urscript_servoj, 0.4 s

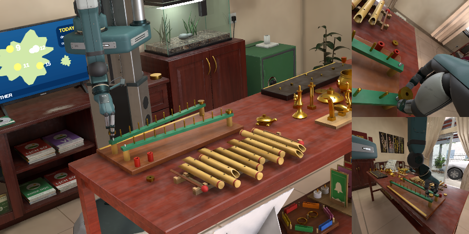R joints -30 54 126 -37 0, 439 239 890, 0 0 -100, 86 50 0, 12, tips 14 29 124, 16 66 125, 6 45 63. Torso joints 801. Base. Camera 1891 1069 1551, -87 -34 -36, -33 94 -10
servoj([-0.5285, 0.9443, 2.2000, -0.6502, 0.0000])
rq_move(224)
set_thumb([0.014, 0.029, 0.124])
set_index([0.016, 0.066, 0.125])
set_middle([0.006, 0.045, 0.063])
set_torso([0.801])
set_base([0.000, 0.000, 0.0000])

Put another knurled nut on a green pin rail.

servoj([-0.5281, 0.9695, 2.1874, -0.6640, -0.0004])
rq_move(255)
set_thumb([0.015, 0.038, 0.122])
set_index([0.016, 0.056, 0.122])
set_base([0.000, 0.000, 0.0002])
